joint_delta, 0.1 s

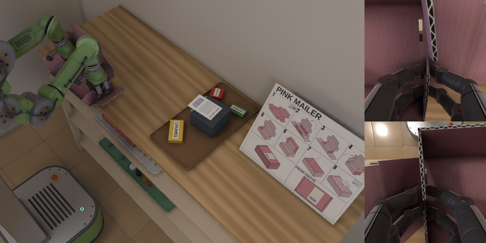R joints -18 -18 47 72 136 125 64, 429 -81 893, 1 0 -100, 0 100 0, 0, tips 18 -7 146, 18 7 146, -18 6 145, -18 -7 146. L joints -10 -14 24 94 141 112 63, 458 141 884, 22 0 -98, 0 100 0, 0, tips 18 9 145, 18 -5 146, -18 -7 144, -18 6 144. Torso joints 826. Base. Camera -73 -1092 2110, 42 43 -80, 71 -70 0

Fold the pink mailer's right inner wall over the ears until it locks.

R501514483487511483509500t500514493i500479489m500480490r500520490 L502507493485503498500500t500489495i500518491m500517492r500484493 T499 B500500500
